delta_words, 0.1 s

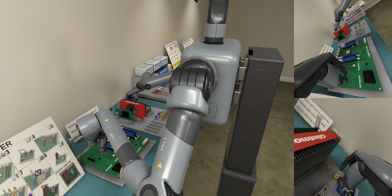R -105 655 1282, 1 100 0, -97 1 26, 9, tips 17 28 124, 25 64 125, 6 44 75, -13 41 67. L -193 585 709, 0 100 0, 6 0 -100, 0, tips 17 -36 124, 24 -56 125, 6 -44 75, -13 -40 67. Base. Camera 702, 0 43 90, 100 0 0

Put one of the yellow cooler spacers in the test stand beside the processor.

R down 18 away 1 cw 1 tipleft 1 close 1t500500500i499500500m500501500r500500500 L right 0t500500500i500500500m500500500r500500500 B500500500
